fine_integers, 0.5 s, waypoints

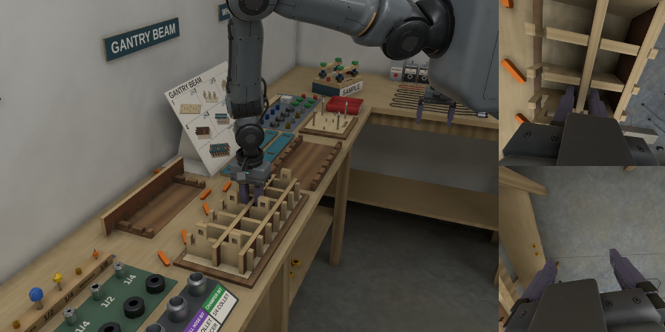R 534 -197 930, 0 0 -100, -43 -90 0, 94. L 133 548 915, 5 -4 -100, -56 -83 1, 28. Base. Camera -873 726 1551, 88 -15 -46, -17 -98 -1
53369,-19691,93022,30623,-7000,-6,9400,13284,54825,91490,29803,-9090,881,2829,0,0,0

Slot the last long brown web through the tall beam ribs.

53358,-19649,93000,30626,-6999,-9,9400,17167,60478,97924,29900,-9136,762,2829,4,-3,1
